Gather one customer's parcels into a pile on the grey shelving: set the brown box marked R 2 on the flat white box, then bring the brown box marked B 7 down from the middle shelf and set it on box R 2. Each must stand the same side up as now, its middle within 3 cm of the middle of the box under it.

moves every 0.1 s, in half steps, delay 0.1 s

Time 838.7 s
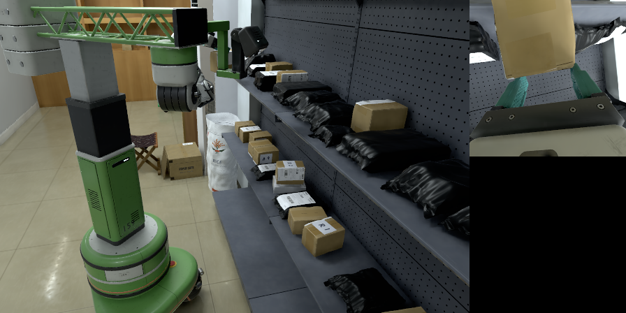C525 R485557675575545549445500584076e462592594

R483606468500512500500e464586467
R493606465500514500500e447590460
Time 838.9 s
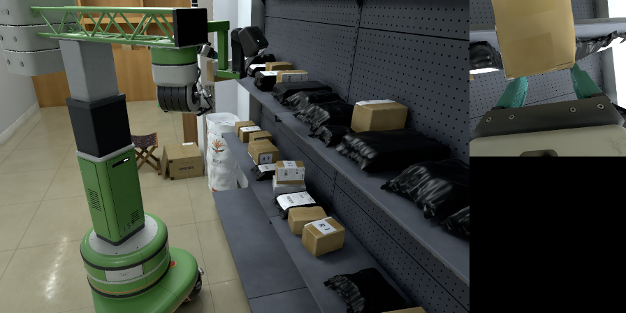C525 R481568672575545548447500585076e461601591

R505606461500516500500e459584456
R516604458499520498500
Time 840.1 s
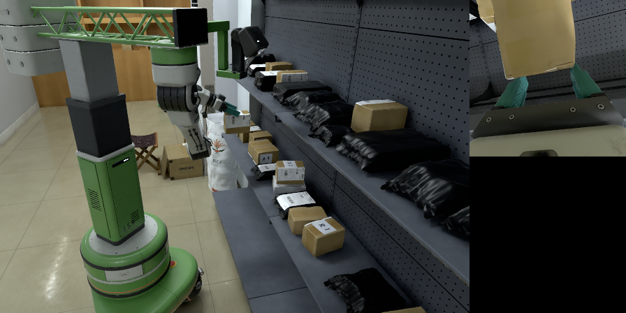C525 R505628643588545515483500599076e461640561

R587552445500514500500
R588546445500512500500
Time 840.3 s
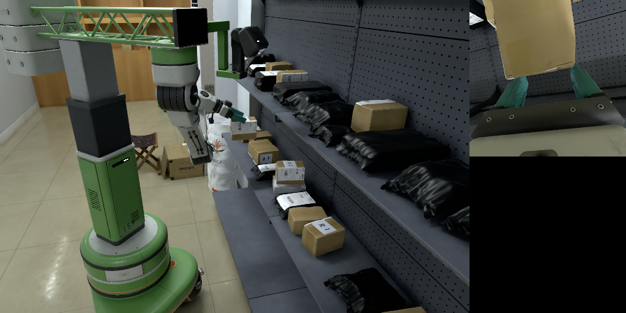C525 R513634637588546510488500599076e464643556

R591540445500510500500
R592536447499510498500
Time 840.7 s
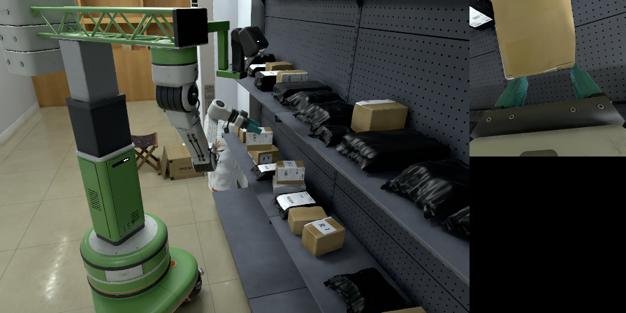C525 R533643625589545503497500600076e468648548

R599518448500506500500
R600514450500504500500
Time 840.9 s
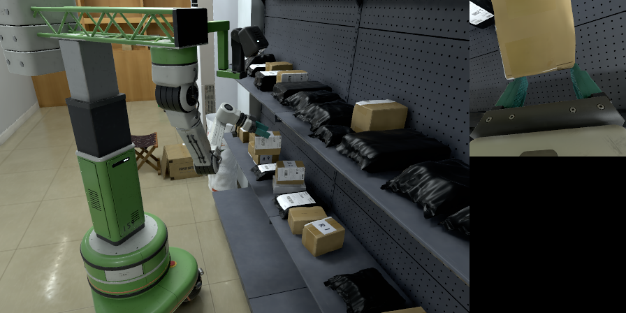C525 R540646621589545501499500600076e471649545

R594512455500504500500
R584508462
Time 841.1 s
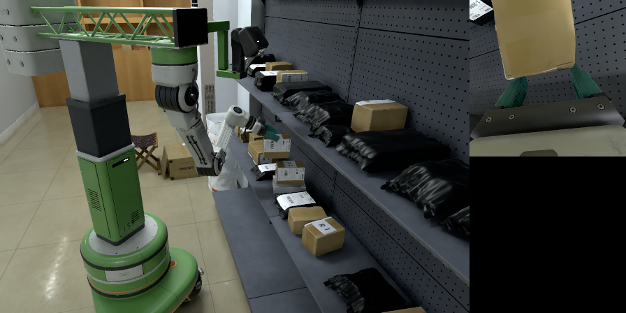C525 R554648614589545499502500600076e473649542

R566506474e515496499
R546504485
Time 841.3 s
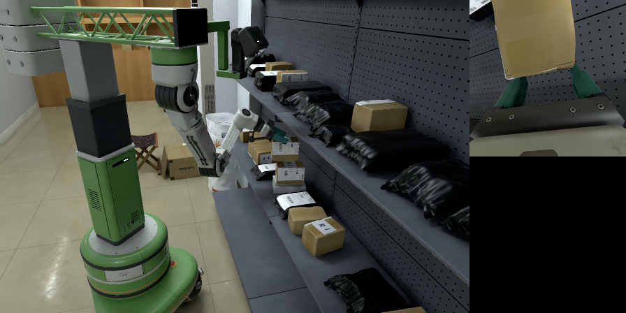C525 R563649610589545498503500600076e476649541

R522502495
hold
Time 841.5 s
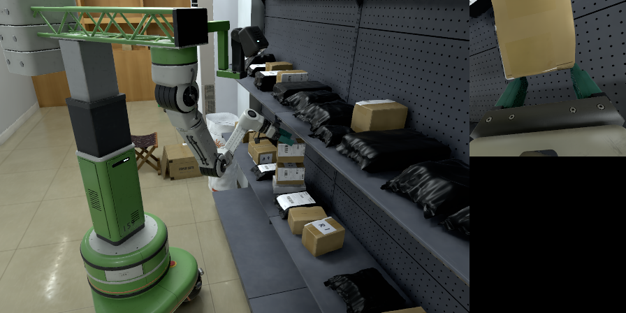C525 R568650609589546497503500600076e477648541

hold
hold
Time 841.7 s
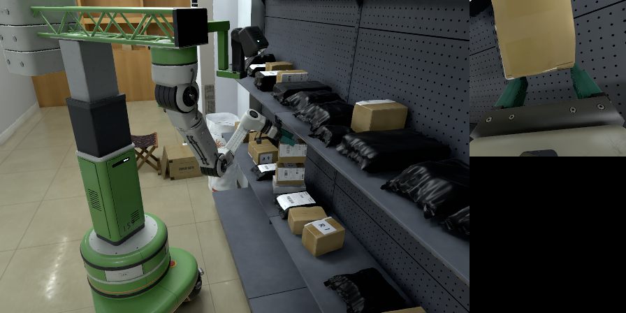C525 R570650608589546498503500600076e477648541

hold
hold
R498498501
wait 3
R500512500
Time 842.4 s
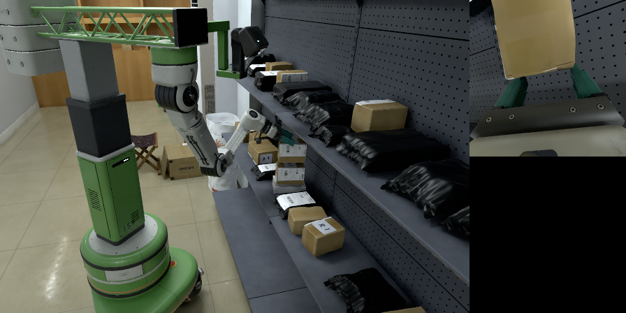C525 R569650608589545498503500600076e477648541

R500524500
R499526498
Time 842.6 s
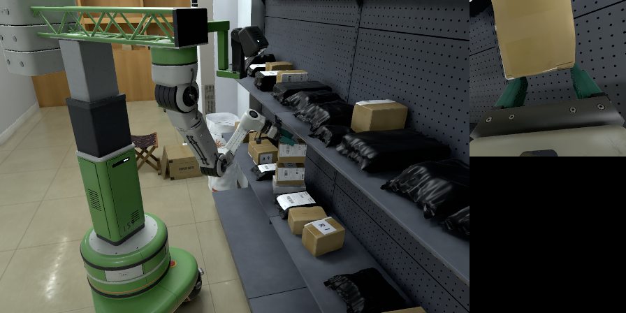C525 R569650608589545498503500600076e477648541

R499518498
R500512500
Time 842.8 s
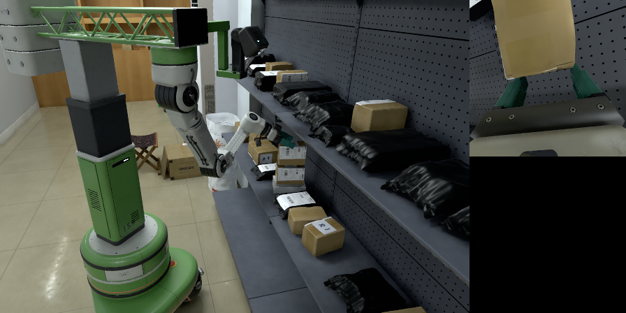C525 R569654608589545498503500600076e477649541

R500510500500500500518
R500506500
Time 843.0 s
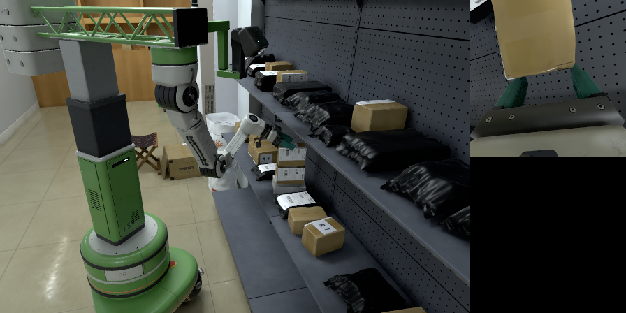C525 R569656608589545498503500600076e477649540

hold
hold
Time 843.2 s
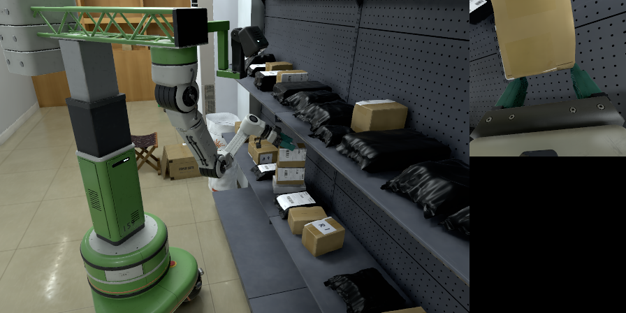C525 R569656608589545498503500600076e477649540

hold
hold
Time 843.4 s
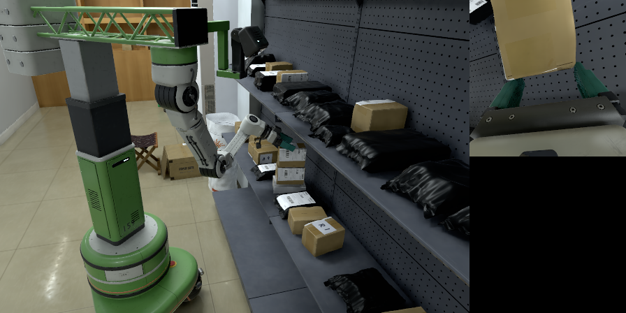C525 R570657609589545498503500600089e477649540

hold
hold
R487482500
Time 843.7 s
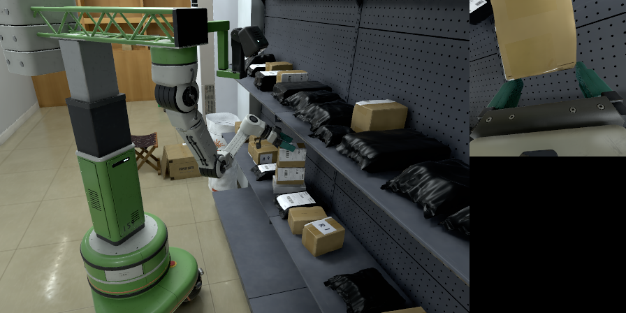C525 R570657608589545498503500600094e477649540

R470466500
R446458501
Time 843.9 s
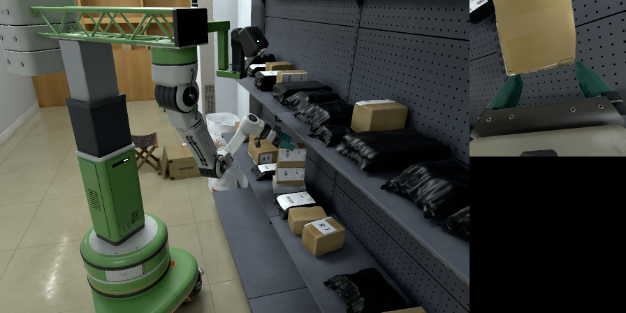C525 R568654608589545498503500600094e476649540

R427460502
R414468504
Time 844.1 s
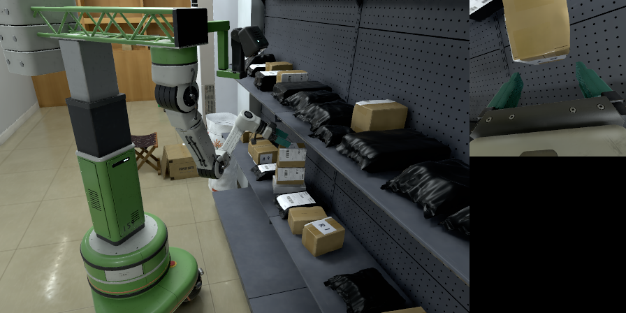C525 R561650608589546498503500600094e475650540

R412480504
R418488503
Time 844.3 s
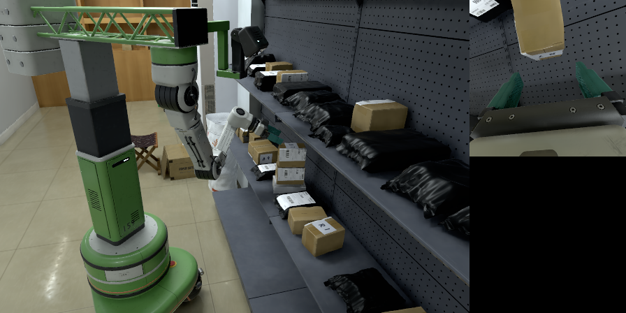C525 R552647609589546498502500600094e472651539

R428492501
R446496501
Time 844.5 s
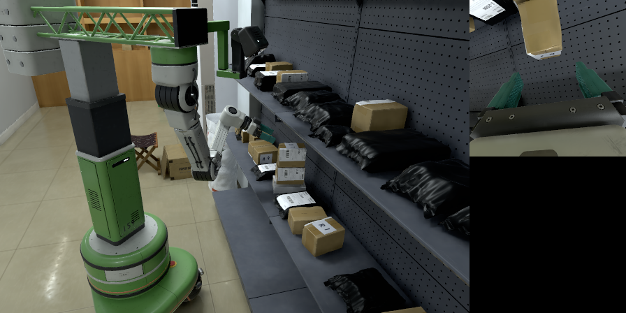C525 R544646609589545498502499600094e469652538

R462496502
R482498500
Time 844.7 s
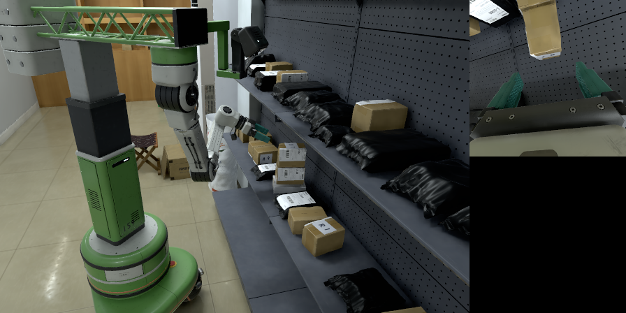C525 R538645609589545498503499600094e467652537

hold
R500500500
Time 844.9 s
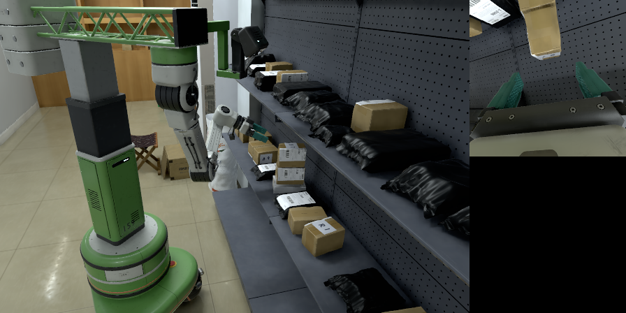C525 R537645609589545498503500600094e466652537

hold
hold
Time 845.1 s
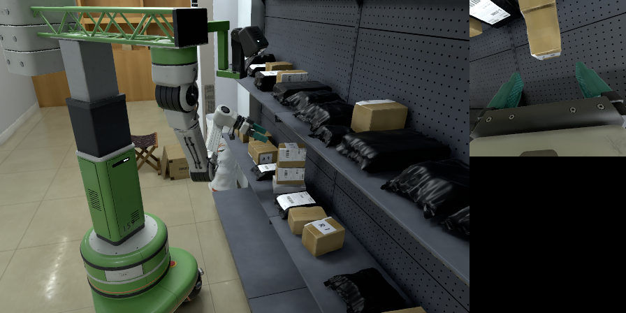C525 R537645609589545498503500600094e466652537

hold
hold
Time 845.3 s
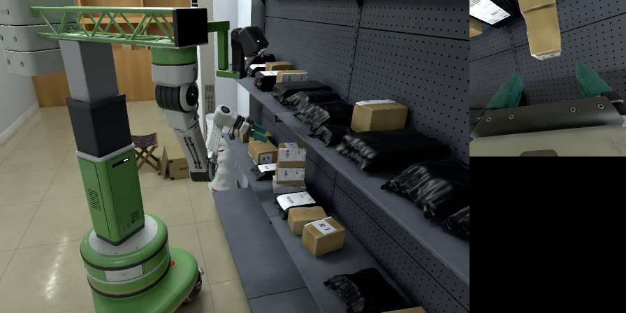C525 R537645609589545498503500600094e466652537

hold
hold
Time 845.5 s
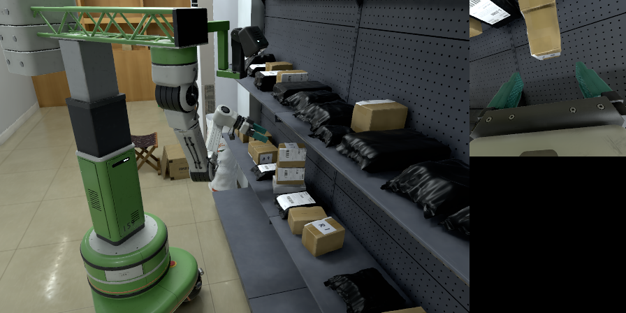C525 R537645609589545498503500600094e466652537

done
